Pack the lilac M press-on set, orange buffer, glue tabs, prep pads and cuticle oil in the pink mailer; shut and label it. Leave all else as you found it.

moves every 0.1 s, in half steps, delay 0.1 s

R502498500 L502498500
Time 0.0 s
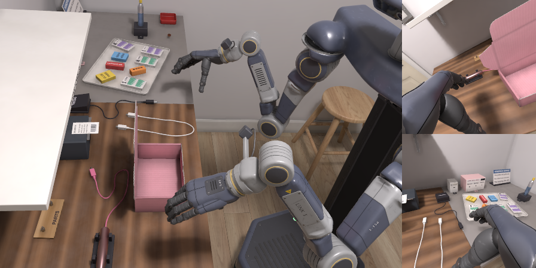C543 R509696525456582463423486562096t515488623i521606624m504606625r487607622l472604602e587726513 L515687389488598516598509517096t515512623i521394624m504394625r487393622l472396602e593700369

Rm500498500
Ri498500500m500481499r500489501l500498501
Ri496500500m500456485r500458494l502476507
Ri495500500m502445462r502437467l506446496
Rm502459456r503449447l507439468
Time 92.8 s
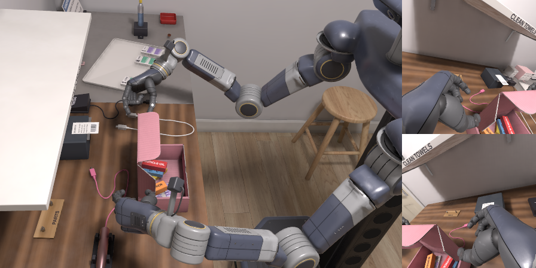C543 R473692474507550414400500492029t515516624i515577625m506543575r490540566l479539559e562707516 L479691400493550586600500508029t515484624i515423625m507456574r490460566l479461560e575706374

R507498475500498500500 L511498527500498502500
R516498480 L514498523
R520498480 L514498521
R520498480 L512498521
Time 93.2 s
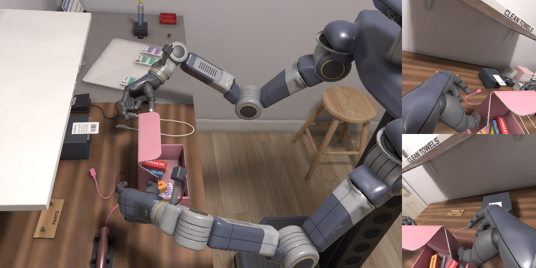C543 R474692469509550414400500490029t515516624i515577625m506543575r490540566l479539559e562708514 L480691406491550586600500510029t514484624i515423625m507456574r490460566l479461560e576708377

R516498480 L510498523t501500500e506504501
R514500478 L507498525e504504500
R510500477t501500500 L505498524e500504504
R507498475 L503500524
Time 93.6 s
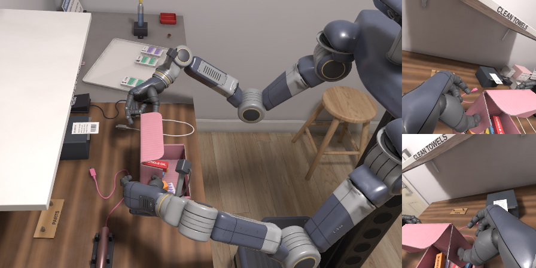C543 R477692464509550414400500490028t514517624i515577625m506543575r490540566l479539559e564710513 L482691411491550586600500510029t514484624i515423625m507456574r490460566l479461560e578710377

R505498475 L498500522
R504498485 L500500516
R502500496
L502498502t502501500
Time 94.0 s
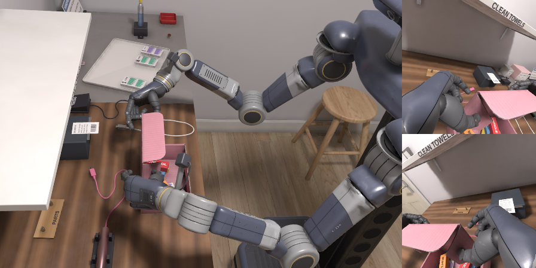C543 R477692460509550414401500490028t514517624i515577625m506543575r490540566l479539559e564710511 L482691415492550586600500509028t515483624i515423625m507456574r490460566l479461560e577710379

R502498500
hold
Rt502499500
R502498498
hold
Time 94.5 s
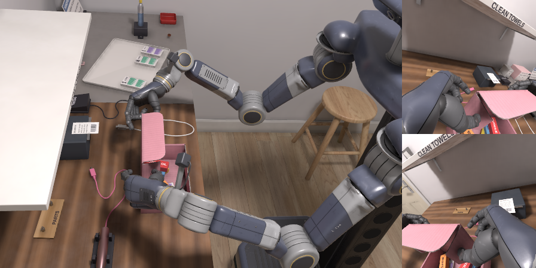C543 R477692459509550414400500490029t515516624i515577625m506543575r490540566l479539559e564710511 L482691415492550586600500509029t515484624i515423625m507456574r490460566l479461560e578710379

Lt501500501
hold
Rt501500500
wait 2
R502498498t500505500i500495500 Lt500499499i500504500
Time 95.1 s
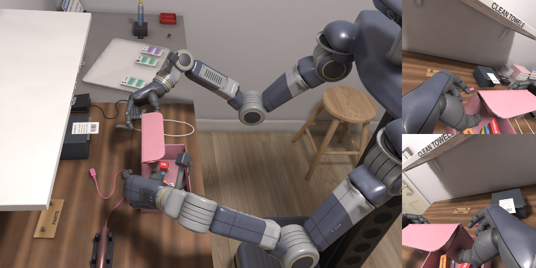C543 R477692459509550414400500490029t515516624i515577625m506543575r490540566l479539559e564710511 L482691415492550586600500510029t515484625i515423625m507456574r490460566l479461560e578710379

L500498504
R502498496i500495500 Li500504500
Rt500504500i500495500 L500500504i500504500
R500500498t500499500i500495500 L500500504i500504500
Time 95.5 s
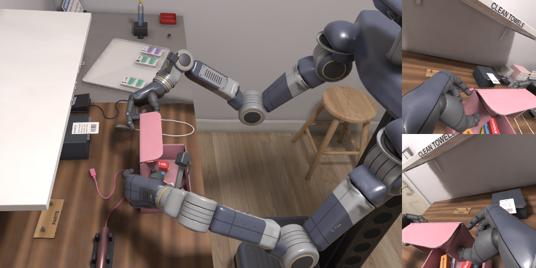C543 R477691459509550414400500490023t515520624i515572625m507543575r490540566l479539559e564710511 L482691416492550586600500509026t515482624i515427625m507456574r490460566l479461560e577710379

R500500498i500495500 Li500504500
R502498496i500495500 L500498504i500504500
R502498496i500495500 L498498504i500504500
Ri500495500 Li500504500
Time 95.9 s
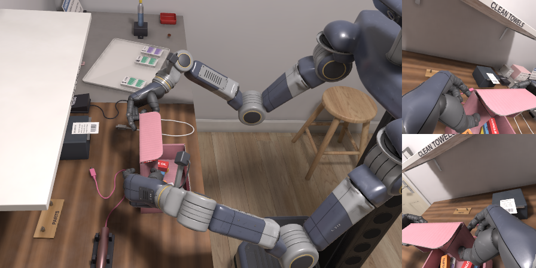C543 R477691458509550414400500490020t515519624i515566626m507543575r490540566l479539559e564710511 L481691416492550586600500510023t515483624i515432625m507456574r490460566l479461560e577710379

R502500498i500495500 L500500504i500504500
R502500496i500495500 Li500504500
Ri500495500 L500500504i500504500
R500498498i501494500 Li500504500
